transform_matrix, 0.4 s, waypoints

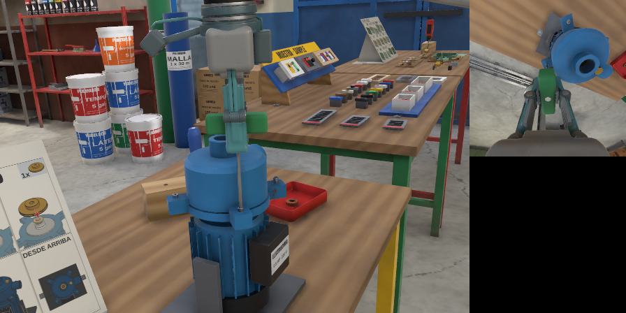R 765 222 301, 0 -3 -100, 47 -88 2, 20. Base. Camera 490 680 451, 50 -81 -31, -86 -51 -5
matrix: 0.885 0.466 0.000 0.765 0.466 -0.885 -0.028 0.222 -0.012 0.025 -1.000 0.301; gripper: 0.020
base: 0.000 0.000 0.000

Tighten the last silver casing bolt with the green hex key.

matrix: 0.884 0.467 0.001 0.765 0.467 -0.884 -0.032 0.222 -0.014 0.028 -0.999 0.309; gripper: 0.012
